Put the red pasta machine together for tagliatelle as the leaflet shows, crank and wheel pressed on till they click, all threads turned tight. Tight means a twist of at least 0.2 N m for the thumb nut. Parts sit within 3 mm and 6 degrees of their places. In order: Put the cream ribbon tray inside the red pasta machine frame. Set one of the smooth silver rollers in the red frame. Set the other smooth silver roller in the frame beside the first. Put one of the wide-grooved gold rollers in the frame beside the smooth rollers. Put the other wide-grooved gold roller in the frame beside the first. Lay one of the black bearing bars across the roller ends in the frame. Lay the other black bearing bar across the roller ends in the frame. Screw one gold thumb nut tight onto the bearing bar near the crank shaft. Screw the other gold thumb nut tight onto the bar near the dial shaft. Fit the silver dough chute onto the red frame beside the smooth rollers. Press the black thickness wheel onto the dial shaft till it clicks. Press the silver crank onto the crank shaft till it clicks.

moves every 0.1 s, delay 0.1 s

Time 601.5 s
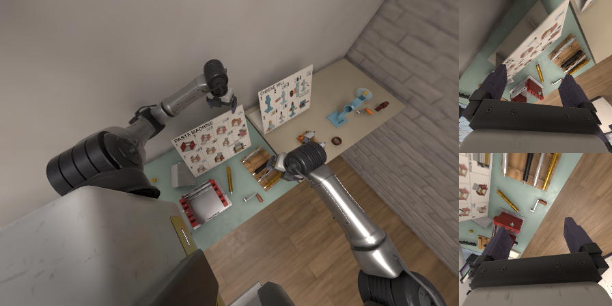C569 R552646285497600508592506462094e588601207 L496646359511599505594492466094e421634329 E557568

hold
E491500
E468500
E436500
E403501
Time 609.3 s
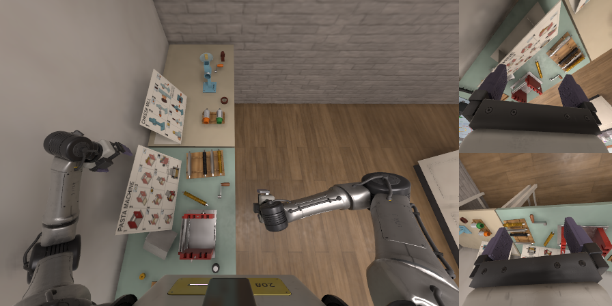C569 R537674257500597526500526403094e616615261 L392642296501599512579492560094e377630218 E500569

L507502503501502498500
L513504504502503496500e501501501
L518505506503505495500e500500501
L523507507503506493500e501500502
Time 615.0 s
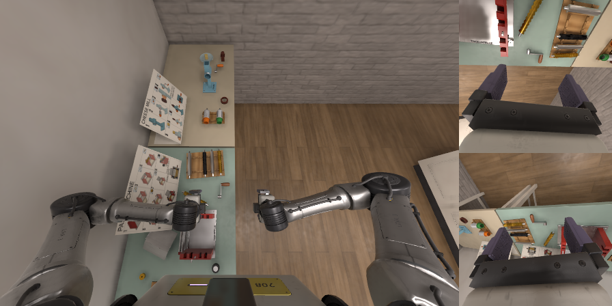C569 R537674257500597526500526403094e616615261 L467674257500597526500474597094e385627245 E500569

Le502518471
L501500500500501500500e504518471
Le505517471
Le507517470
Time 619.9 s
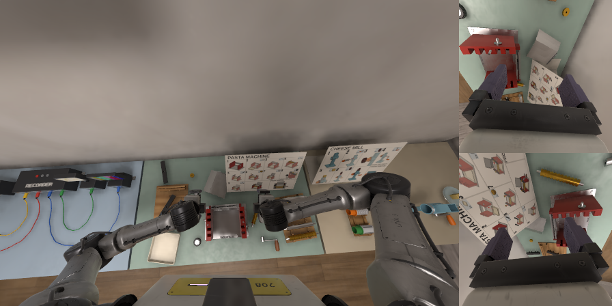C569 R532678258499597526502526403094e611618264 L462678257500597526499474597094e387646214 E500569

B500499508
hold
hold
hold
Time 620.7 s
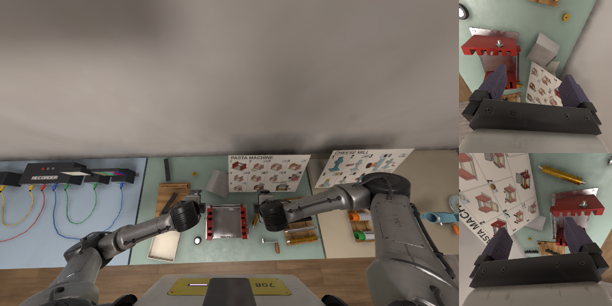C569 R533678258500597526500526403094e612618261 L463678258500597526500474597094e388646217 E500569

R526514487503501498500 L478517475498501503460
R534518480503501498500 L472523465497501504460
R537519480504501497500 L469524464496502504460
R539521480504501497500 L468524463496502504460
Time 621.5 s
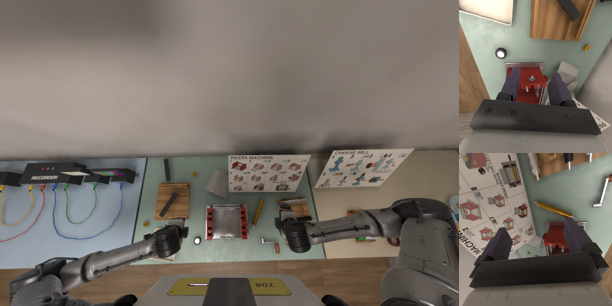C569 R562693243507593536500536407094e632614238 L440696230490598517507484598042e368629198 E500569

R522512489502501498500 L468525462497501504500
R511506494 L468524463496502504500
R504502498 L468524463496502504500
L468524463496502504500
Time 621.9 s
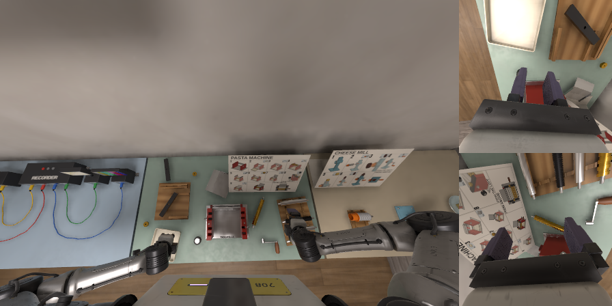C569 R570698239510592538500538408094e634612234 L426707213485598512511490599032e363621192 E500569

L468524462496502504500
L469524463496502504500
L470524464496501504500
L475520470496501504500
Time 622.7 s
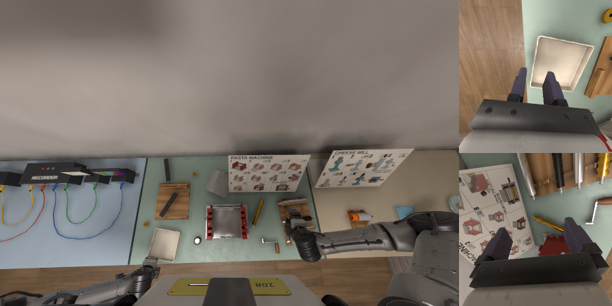C569 R570698239510592538500538408094e634613234 L405724189476597504515500599032e361618187 E500569

hold
hold
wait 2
L502512501
L504525501
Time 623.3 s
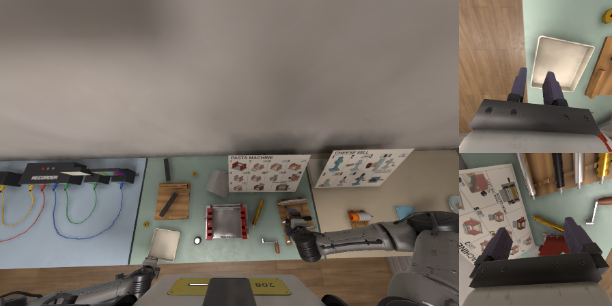C569 R570698239510592538500538408094e634613234 L405726189476597504515500599032e362619186 E500569

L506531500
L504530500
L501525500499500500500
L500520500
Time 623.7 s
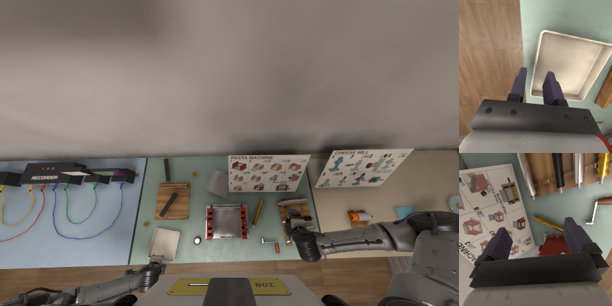C569 R570698239510592538500538408094e634613234 L407738189476597503515500599032e369628185 E500569

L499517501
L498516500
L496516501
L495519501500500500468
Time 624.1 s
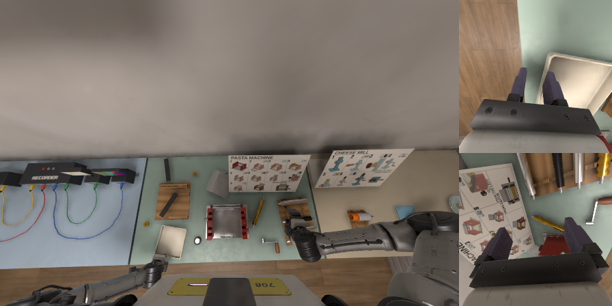C569 R570698239510592538500538408094e634612234 L406743189477597504515499599031e372630185 E500569

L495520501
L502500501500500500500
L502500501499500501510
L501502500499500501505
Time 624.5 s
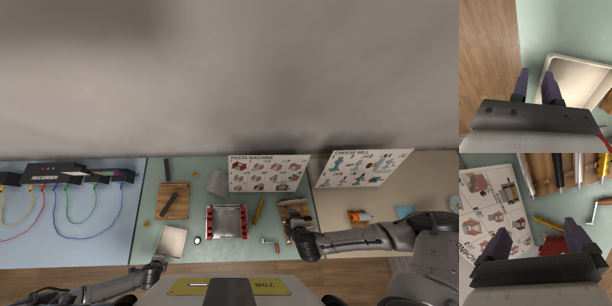C569 R570698239510592538500538408094e634613234 L407743189479598505515498599017e371630185 E500569

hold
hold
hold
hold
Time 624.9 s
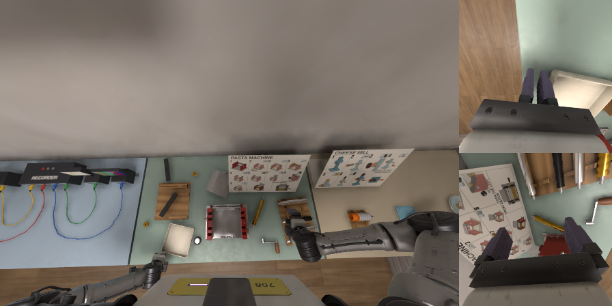C569 R570698239510592538500538408094e634612234 L407743189479598505515498599019e371630185 E500569

hold
hold
L502489499500500500483
L506478499
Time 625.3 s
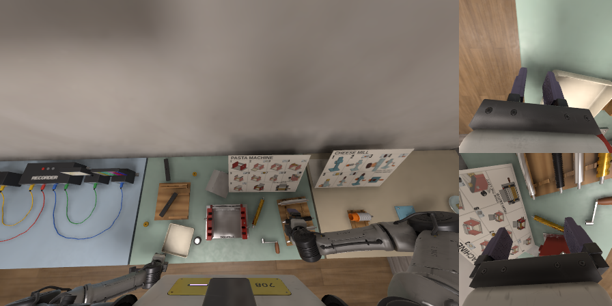C569 R570698239510592538500538408094e634613234 L408742189479598505515499599023e371629185 E500569

L509475501500500501509
L513476505500501501500
L521475509499502500500
L526475512499503501500
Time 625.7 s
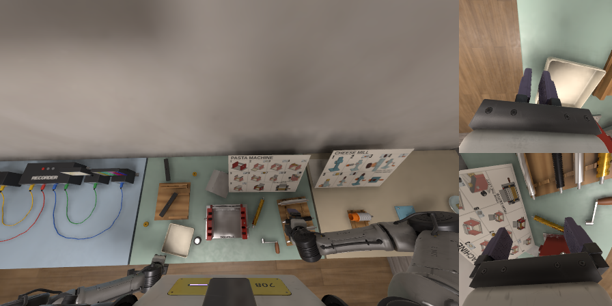C569 R570698239510592538500538408094e634613234 L415729192478597504517500598030e368626185 E500569

L525479512499503501500
L519485510500502501500
L510492506
hold
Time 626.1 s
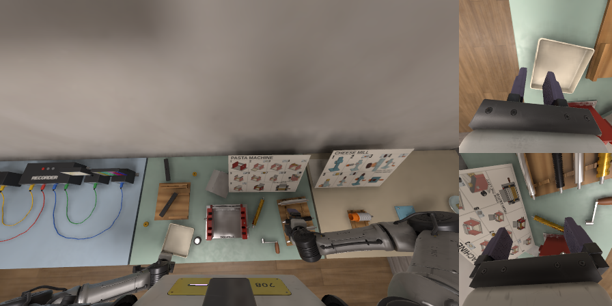C569 R570698239510592538500538408094e634613234 L422723195477597505520500598032e369627186 E500569

hold
hold
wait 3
L502513499
L505526499500501500500
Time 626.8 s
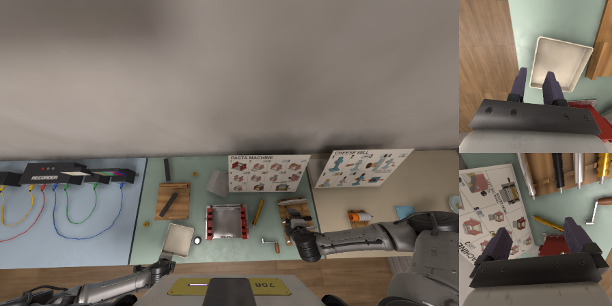C569 R570698239510592538500538408094e634613234 L422724195477597505520500598032e370629186 E500569

L507531499
L505530499
L502526499
L500521500
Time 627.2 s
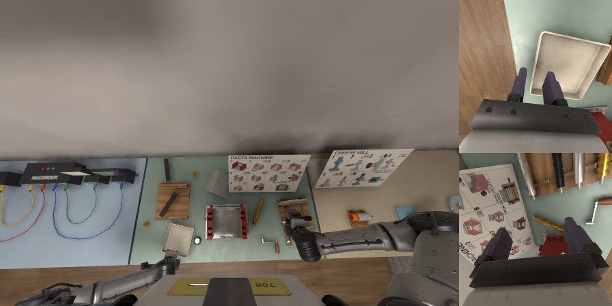C569 R570698239510592538500538408094e634613234 L424737195477597505521500598032e377636185 E500569

L498518500
L497517501
L497516501
L497514501
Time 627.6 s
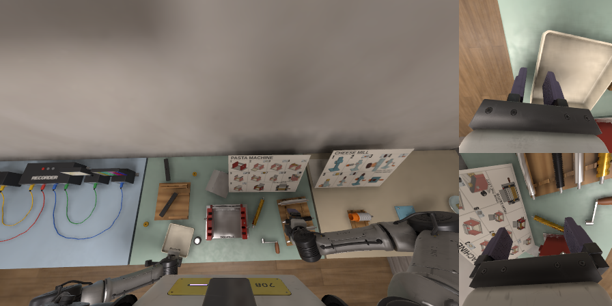C569 R570698239510592538500538408094e634613234 L423745195477597505521500598032e381639185 E500569

L498508500
L500503500
hold
L500500500499500500468
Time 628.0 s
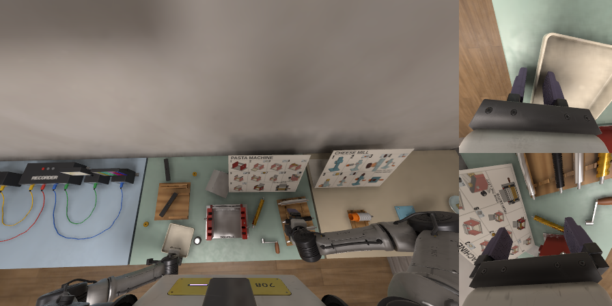C569 R570698239510592538500538408094e634613234 L422749195477597505520500598032e382640185 E500569

hold
hold
hold
hold
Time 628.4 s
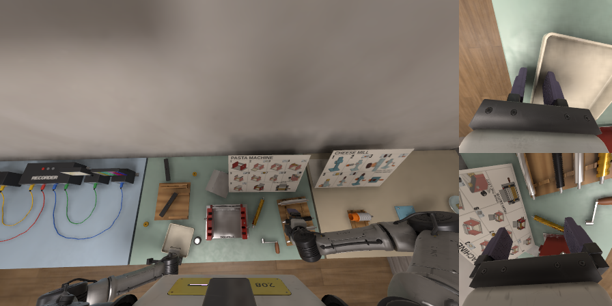C569 R570698239510592538500538408094e634613234 L422748195477597504520501598023e382640186 E500569

hold
hold
hold
hold
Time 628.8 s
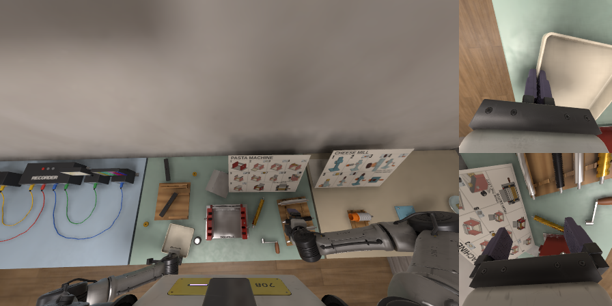C569 R570698239510592538500538408094e634613234 L422748195477597504521501598003e382640186 E500569

hold
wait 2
L500487500
L500474499
L499467493501499500500e482482498
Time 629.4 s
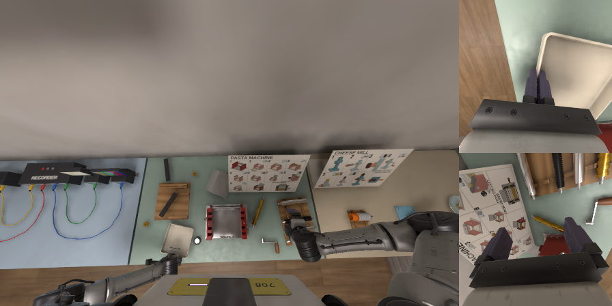C569 R570698239510592538500538408094e634613234 L422743195477597504521501598002e378637185 E500569

L502467484501498500500
L515472476500497500500
L529480473500496500500
L539487473500496500500
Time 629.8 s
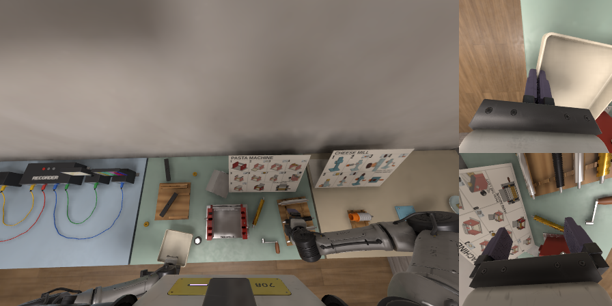C569 R571696239510592538499538408094e635610234 L429729187477597504517500599002e377632182 E500569

L542493475500497500500
L544497478500497500500
L546499480500496500500
L547502483500496500500
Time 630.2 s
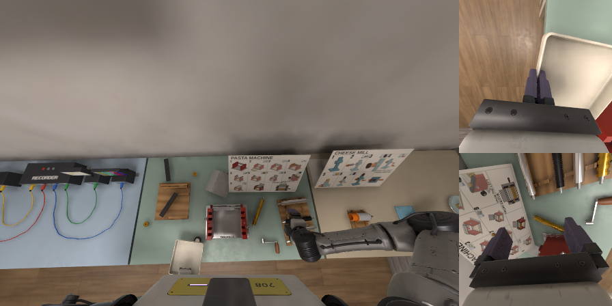C569 R571696239510592538499538408094e635610234 L448727177477597502512501599002e389639174 E500569

L547504486500497500500
L547506489501497500500
L548508492500496500500e543517494
L548511496500496500500e545517499
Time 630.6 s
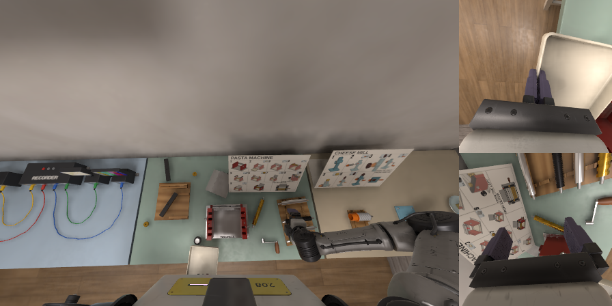C569 R571696239510592538499538408094e635610234 L469729171476597501506501600002e408646169 E500569

L547514502500497500500
L545516507500497500500
L543517512500496499500
L535516513500497499500
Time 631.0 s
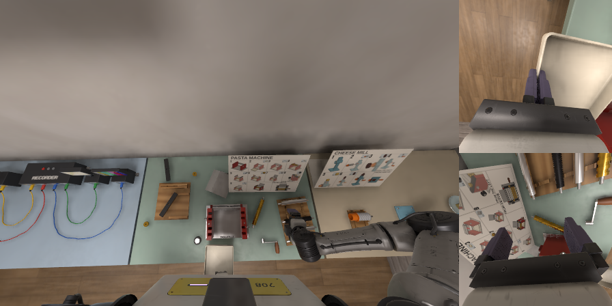C569 R571696239510592538499538408094e635610234 L489737174476597500501501600002e428653170 E500569

L525513512500498500500
L512507507
hold
L499500500
